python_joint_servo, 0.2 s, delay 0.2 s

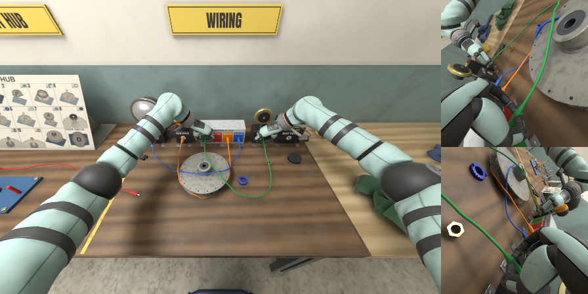R joints 77 50 -50 66 125 -77 -52, 659 -176 45, 28 1 -96, -2 100 0, 1, tips 15 28 90, 15 46 92, 6 38 53. L joints 77 27 -31 57 106 -93 -36, 660 63 47, 19 -1 -98, 2 100 0, 2, tips 15 -28 91, 15 -47 92, 5 -38 53. Torso joints 168. Base. Head 0 31. Camera 204 0 465, 71 0 -70, 0 -100 0
right.servo_j([1.338, 0.872, -0.881, 1.159, 2.176, -1.341, -0.903])
right.gripper.move(0.001)
right.move_thumb(0.015, 0.028, 0.090)
right.move_index(0.015, 0.046, 0.092)
right.move_middle(0.006, 0.038, 0.053)
left.servo_j([1.347, 0.472, -0.544, 0.995, 1.858, -1.628, -0.631])
left.gripper.move(0.002)
left.move_thumb(0.015, -0.028, 0.091)
left.move_index(0.015, -0.047, 0.092)
left.move_middle(0.005, -0.038, 0.053)
torso.move(0.168)
base.move(0.000, 0.000, 0.000)
head.move(0.001, 0.548)

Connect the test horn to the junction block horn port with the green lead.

right.servo_j([1.332, 0.858, -0.912, 1.128, 2.177, -1.298, -0.956])
right.gripper.move(0.000)
right.move_thumb(0.016, 0.034, 0.087)
right.move_index(0.017, 0.040, 0.088)
left.servo_j([1.333, 0.455, -0.544, 0.966, 1.830, -1.595, -0.673])
left.gripper.move(0.000)
left.move_thumb(0.015, -0.034, 0.089)
left.move_index(0.016, -0.041, 0.088)
left.move_middle(0.005, -0.038, 0.052)
head.move(-0.001, 0.548)
